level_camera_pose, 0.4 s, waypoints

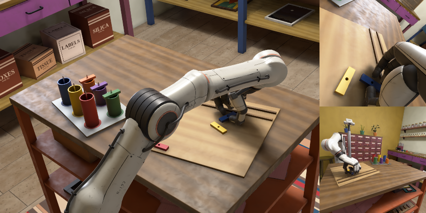R 143 895 1185, -4 100 6, -53 -7 84, 11, tips 25 43 154, 25 90 156, 9 61 105, -14 57 94, -31 56 85. Base. Camera 902, -6 57 82, 100 10 0
R536724546496600506447493584011t500500500i500500500m500500500r500500500l500500500 B500500500

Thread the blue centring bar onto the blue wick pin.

R535724546496600506447493584004t500505500i501494500
